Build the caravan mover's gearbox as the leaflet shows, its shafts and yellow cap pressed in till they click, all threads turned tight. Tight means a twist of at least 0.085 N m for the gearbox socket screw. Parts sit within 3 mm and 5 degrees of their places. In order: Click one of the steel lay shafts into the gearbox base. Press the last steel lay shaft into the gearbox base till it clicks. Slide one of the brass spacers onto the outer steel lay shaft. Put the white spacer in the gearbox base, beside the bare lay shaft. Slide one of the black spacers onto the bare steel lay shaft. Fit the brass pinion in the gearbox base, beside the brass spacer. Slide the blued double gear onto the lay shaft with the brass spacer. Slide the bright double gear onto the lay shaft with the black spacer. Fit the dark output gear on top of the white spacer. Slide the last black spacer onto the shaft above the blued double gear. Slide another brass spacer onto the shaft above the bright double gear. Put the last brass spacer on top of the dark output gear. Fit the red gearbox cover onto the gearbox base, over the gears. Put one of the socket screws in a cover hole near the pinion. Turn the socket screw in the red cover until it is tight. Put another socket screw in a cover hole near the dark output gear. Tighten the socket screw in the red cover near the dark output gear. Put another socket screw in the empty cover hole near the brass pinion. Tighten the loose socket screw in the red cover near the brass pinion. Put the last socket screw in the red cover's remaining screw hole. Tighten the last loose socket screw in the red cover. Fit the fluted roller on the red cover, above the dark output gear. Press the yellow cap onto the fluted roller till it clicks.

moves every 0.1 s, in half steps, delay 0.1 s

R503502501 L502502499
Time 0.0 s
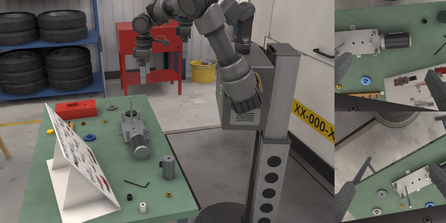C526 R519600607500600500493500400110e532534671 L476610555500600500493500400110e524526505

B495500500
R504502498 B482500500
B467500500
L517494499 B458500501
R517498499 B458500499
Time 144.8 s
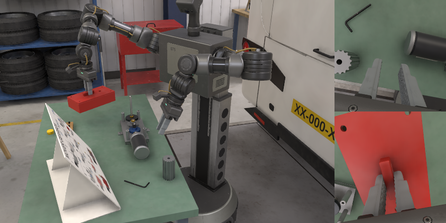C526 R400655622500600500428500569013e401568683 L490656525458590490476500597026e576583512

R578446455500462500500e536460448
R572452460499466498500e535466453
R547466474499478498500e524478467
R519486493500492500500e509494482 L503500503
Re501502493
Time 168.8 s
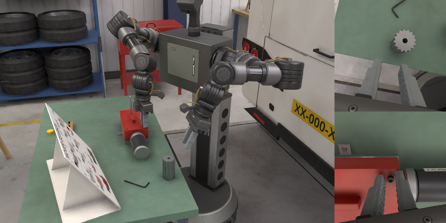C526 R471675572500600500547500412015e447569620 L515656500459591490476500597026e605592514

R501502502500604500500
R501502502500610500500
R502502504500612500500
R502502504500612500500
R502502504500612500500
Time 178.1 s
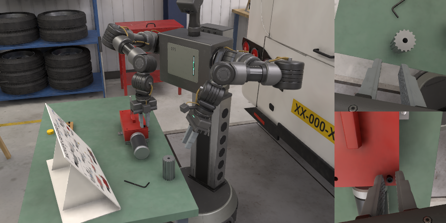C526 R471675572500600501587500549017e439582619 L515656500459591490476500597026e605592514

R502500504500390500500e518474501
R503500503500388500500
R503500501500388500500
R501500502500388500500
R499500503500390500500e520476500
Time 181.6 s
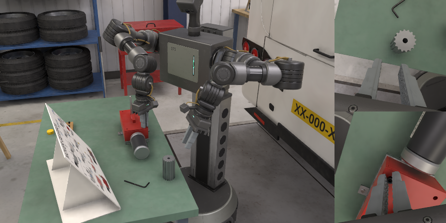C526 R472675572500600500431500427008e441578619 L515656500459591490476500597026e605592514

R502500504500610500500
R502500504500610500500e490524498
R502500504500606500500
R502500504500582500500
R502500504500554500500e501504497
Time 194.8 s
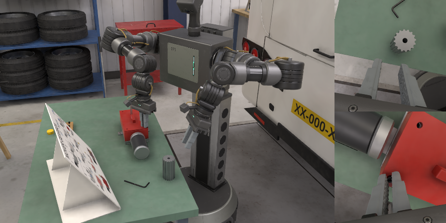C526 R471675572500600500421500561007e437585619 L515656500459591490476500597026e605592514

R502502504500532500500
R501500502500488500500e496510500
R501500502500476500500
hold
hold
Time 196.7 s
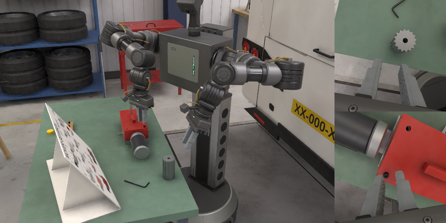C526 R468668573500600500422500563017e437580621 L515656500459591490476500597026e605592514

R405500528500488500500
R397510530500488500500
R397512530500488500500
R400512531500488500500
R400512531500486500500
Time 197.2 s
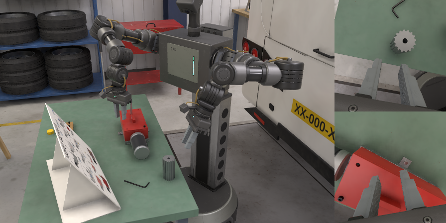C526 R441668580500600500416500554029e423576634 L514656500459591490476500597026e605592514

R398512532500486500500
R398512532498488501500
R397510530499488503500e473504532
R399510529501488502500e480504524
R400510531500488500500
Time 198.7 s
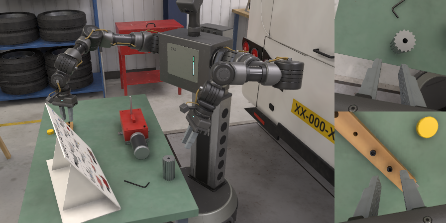C526 R375680598500600500404500528029e403591652 L514656500459591490476500597026e605592514

hold
hold
hold
R503512501
R503524501
R503536501
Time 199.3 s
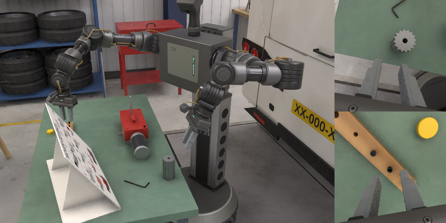C526 R375681598500600499404500528029e403591652 L515656500459591490476500597026e605592514

R503538501
R503530501
R503518503
R503508503
hold
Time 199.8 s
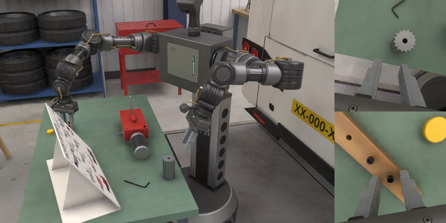C526 R375689598500600500404500528029e403596651 L514656500459591490476500597026e605592514

R502500504500500500470
hold
hold
hold
hold
hold
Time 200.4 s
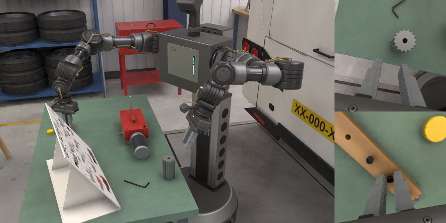C526 R375689598500600500404500528009e403596651 L515656500459591490476500597026e605592514

hold
hold
hold
hold
R503484501
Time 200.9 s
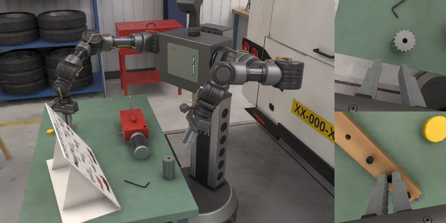C526 R375689598500600500404500528008e403596651 L515656500459591490476500597026e605592514

R503466503
R513442505
R528428509
R556434516
R583454523
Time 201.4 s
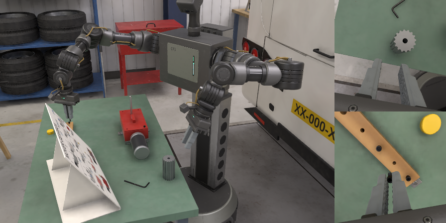C526 R379675599499600499404500528008e403588654 L515656500459591490476500597026e605592514

R602472525
R609484527
R612490528
R615490528e502486508
R615490528e512474497
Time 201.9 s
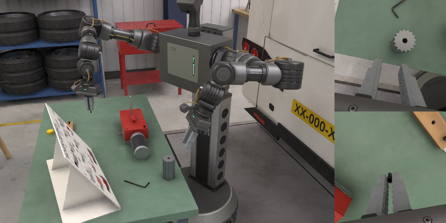C526 R406669605499600499404499528008e401581664 L515656500459591490476500597026e605592514

R614490527e518466487
R615492528e519472480
R612490528
R614492527
R614492527
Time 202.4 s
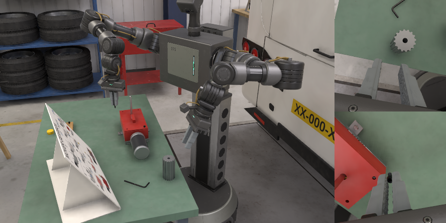C526 R435666612499600499404499528008e405573662 L515656500459591490476500597026e605592514

R612494528
R604498525
R572514517e527502454
R540528510e513516465
R516526506e501520482
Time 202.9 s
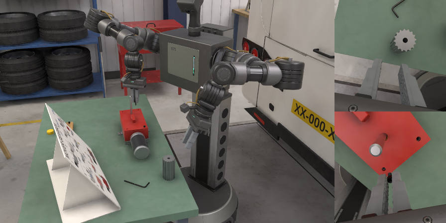C526 R458666618499600499404499528008e413570650 L515656500459591490476500597026e605592514

hold
hold
hold
hold
hold
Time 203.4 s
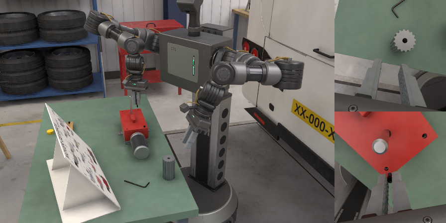C526 R459668618500600499404500528008e413572648 L515656500459591490476500597026e605592514

R505508496
R509512491
R510516493
R505518497
R501518502
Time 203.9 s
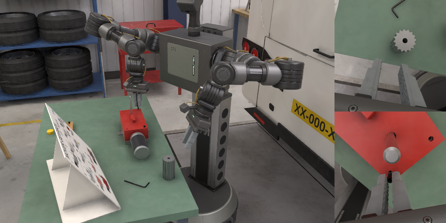C526 R461671616500600499404500528008e414573645 L515656500459591490476500597026e605592514

R502516504
R501522502
R501526502502500499500
R501528502
hold
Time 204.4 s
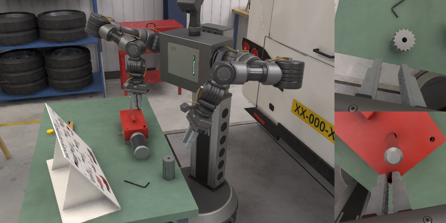C526 R461671616499600499404500528008e414575645 L515655500459591490477500597026e605592514

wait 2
R501518502
R501508502
R501496502
R500484504
R498482510
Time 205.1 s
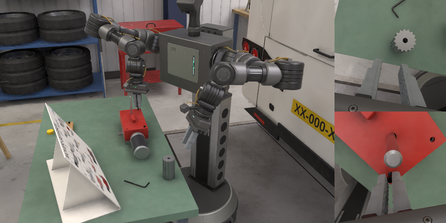C526 R460671616500600500404500528008e414574645 L515656500459591490476500597026e605592514

R495488513
R496496511
hold
hold
hold
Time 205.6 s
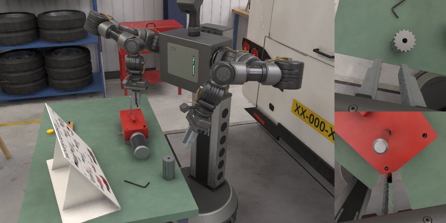C526 R459668618500600500404500528008e413572648 L515655500459591490476500597026e605592514

hold
R505508497
R509514491
R508518494
R505518497
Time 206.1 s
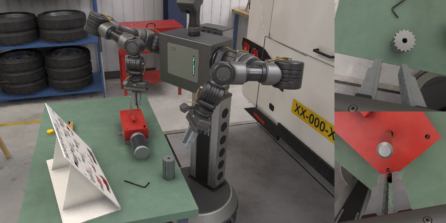C526 R460670617500600500404500528008e414573646 L515655500459591490476500597026e605592514

R503518501
R502516504
R502516504
R501514502
R501512502
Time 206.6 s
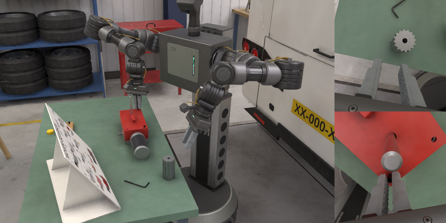C526 R461674617500600499404500528008e414577644 L515655500459591490476500597026e605592514

hold
hold
hold
R501506502500542500500e502500499
R501506502500584500500
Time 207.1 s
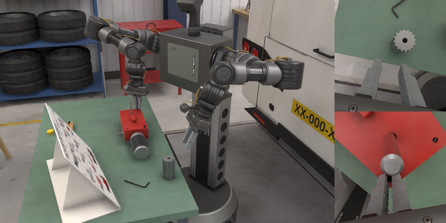C526 R461674617500600500404500528007e413577644 L515656500459591490476500597026e605592514

R501506502500602500500
R501506502500604500500
R501506502500604500500e499504498
R501506502500598500510
R501506502500564500500
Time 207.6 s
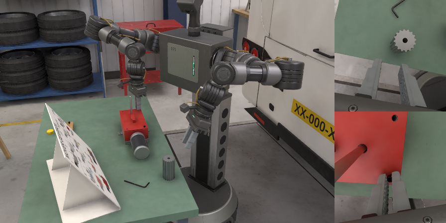C526 R461674617500600499458500591007e414577644 L515656500459591490476500597026e605592514

hold
R500502500
R503502501500492500500
R503502501500454500500
R501500502500412500500
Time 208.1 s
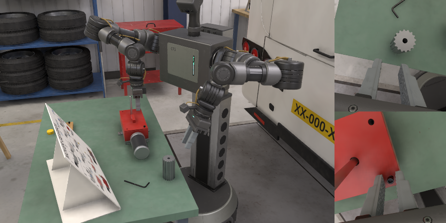C526 R460675617500600500483500599017e414577643 L515656500459591490476500597026e605592514

R501500502500392500500e499500503
R501502502500388500500
R503502501500386500500
R503500501500386500500
R501500502498386501500e499498503
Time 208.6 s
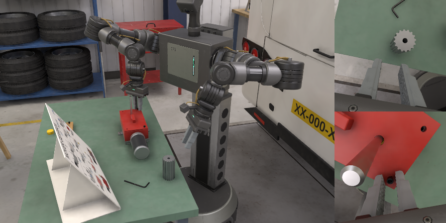C526 R460675616500600500411500545017e414578643 L515656500459591490476500597026e605592514

R501502502498402501482
R502502504500480500500
R503502503500564500500
R501500502500604500500
R501502502500614500500e498502501
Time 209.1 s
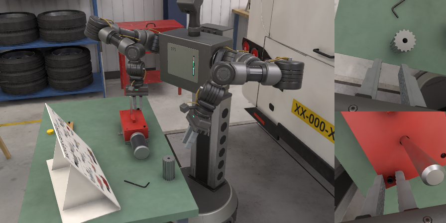C526 R460675617500600500400500508017e414577643 L515656500459591490476500597026e605592514

R503502501500614500500
R501502502500612500500
R501502502500612500500
R501502502500598500509e502502499
R501502502500522500500
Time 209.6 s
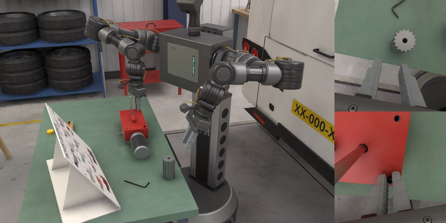C526 R460675617500600500456500590008e413578644 L515656500459591490476500597026e605592514

R501502502500438500500
R501502502500394500500
R503502501500386500500e500500500
R503500501500386500500
R503500501498386501500
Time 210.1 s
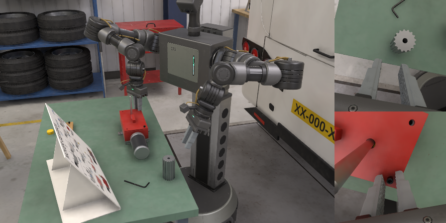C526 R460675617501600500422500563017e414577643 L514656500459591490476500597026e605592514

R501502502498386501500
R501502502500402500483
R501502502500480500500e500502500
R503500501500562500500
R501500502500604500500
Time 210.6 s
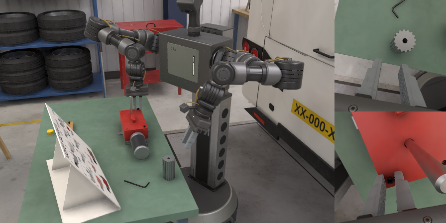C526 R461675616500600500400500491009e414578643 L514656500459591490476500597026e605592514

R501500502500614500500e499500503
R501500502501616502500
R501500502501614502500
R501500502500612500500
R501500502500598500510e501500502
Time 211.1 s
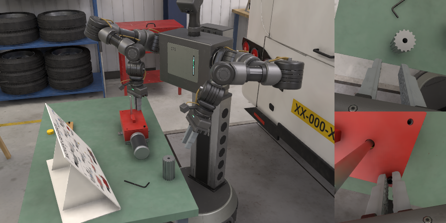C526 R460675617500600500439500579008e414578643 L515656500459591490476500597026e605592514

R503500501500522500509
R503500501500438500500
R501502502500394500500
R501502502498386501500e498502501
R502502504498386501500
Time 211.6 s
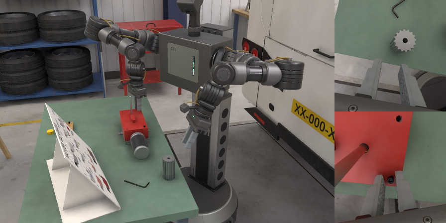C526 R460675616500600500437500578017e414578643 L515656500459591490476500597026e605592514

R502500504500388500500
R503500501500386500500
R503502501500402500483e500502500
R501502502500480500500
R501500502500564500500
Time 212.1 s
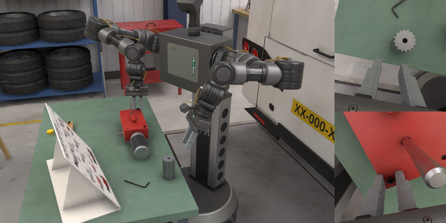C526 R461675617500600500401500488017e414578643 L515656500459591490476500597026e605592514

R501500502500606500500
R501502502500612500500e500502500
R503502501500614500500
R503502501501612502500
R503502503501614502500
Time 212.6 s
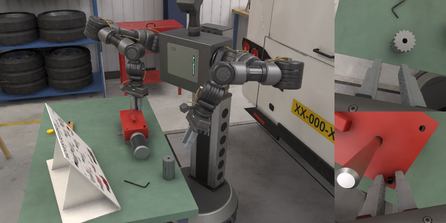C526 R460675616500600500424500565010e414577643 L514656500459591490476500597026e605592514

R503502503500598500508e499500503
R503502501500520500500
R503502501500436500500
R503500501500394500500
R501500502500386500500e496502502
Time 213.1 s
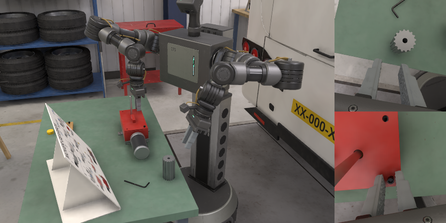C526 R461675616500600500455500589017e414577643 L515656500459591490476500597026e605592514

R501502502500386500500
R501502502500386500500
R502502504500388500500e495506503
R501500502500402500483
R501500502500478500500
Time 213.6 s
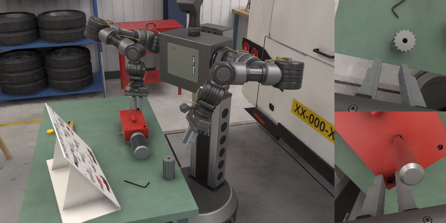C526 R460675617500600500400500506017e414578643 L515656500459591490476500597026e605592514

R503502501500562500500e496502502
R503502501498604501500
R501502502498612501500
R501502502500614500500e497502503
R501502502500616500500
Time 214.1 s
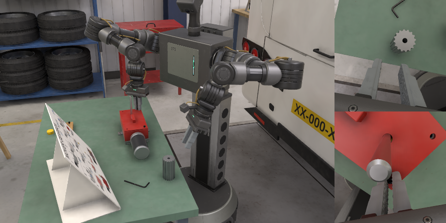C526 R460675617500600500412500547008e414578643 L515656500459591490476500597026e605592514

R501502502500614500500
R501502502500596500510e498502501
R501502502500522500509
R501502502500438500500
R503502501500394500500
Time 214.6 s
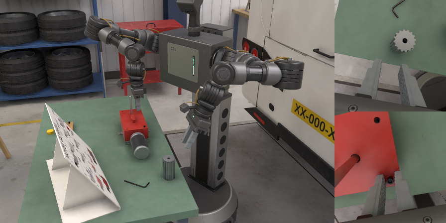C526 R460675617500600500470500595018e414577643 L515655500459591490476500597026e605592514

R503500501498386501500e500502500
R503500501498388501500
R501500502500388500500
R502502504500386500500e497502503
R501502502500396500500
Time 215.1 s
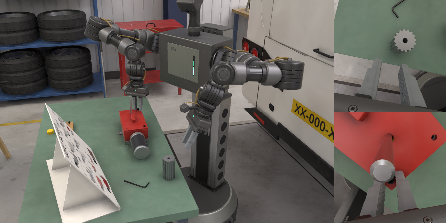C526 R460675616500600500403500525017e414578643 L515656500459591490476500597026e605592514

R501502502500434500500
R503500501500474500500
hold
hold
R501502502500548500483
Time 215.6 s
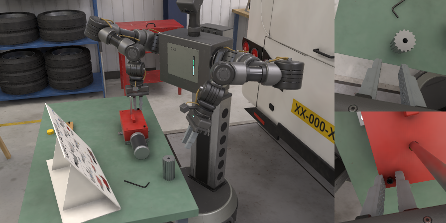C526 R460675616500600500403500475017e414578643 L515656500459591490476500597026e605592514

R501502502500594500500
R501502502500612500500e498502501
R501502502500612500500
R501502502500612500500
R501502502500612500500
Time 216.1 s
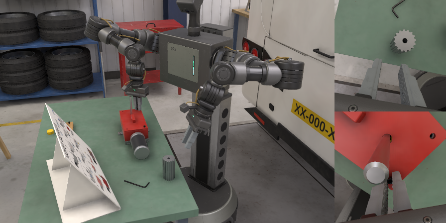C526 R460675616500600500412500548008e414578643 L515655500459591490476500597026e605592514

R501502502501614502500e502498499
R501502502501598502510
R503502501500520500508
R503502501500436500500
R501502502500396500500
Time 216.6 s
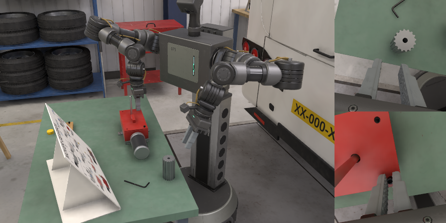C526 R461675616500600500470500595015e414578643 L515656500459591490476500597026e605592514

R501500502500388500500e498502501
R501500502498386501500
R503500503498386501500
R503502503500386500500e498502501
R501502502500402500483
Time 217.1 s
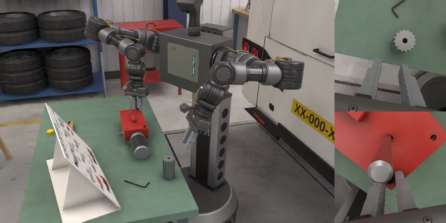C526 R460675617500600500403500526016e413578643 L515656500459591490476500597026e605592514

R501502502500480500500
R501502502500562500500
R501500502500604500500
R501500502500614500500e501500502
R501500502500614500500
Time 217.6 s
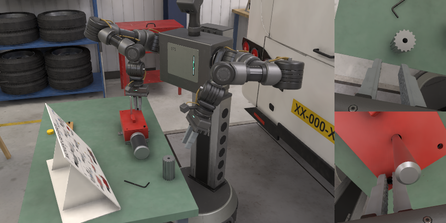C526 R460676617500600500404500528009e413578643 L515656500459591490476500597026e605592514

R501500502500612500500
R501500502500614500500e501498502
R501500502500598500510
R501500502500520500508
R501500502500436500500
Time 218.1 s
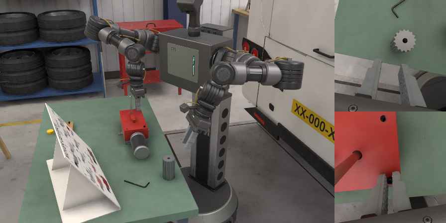C526 R460676617500600500473500596008e414577643 L515656500459591490476500597026e605592514

R503502501500396500500
R503502501500386500500e499504498
R503502501500386500500
R501500502498386501500
R502500504498388501500
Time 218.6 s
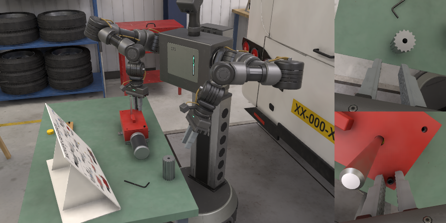C526 R460675616500600500411500545016e414578643 L515655500459591490476500597026e605592514

R502500504500404500483e501498502
R503502501500480500500
R503502501500562500500
R501502502500604500500
R501502502500614500500
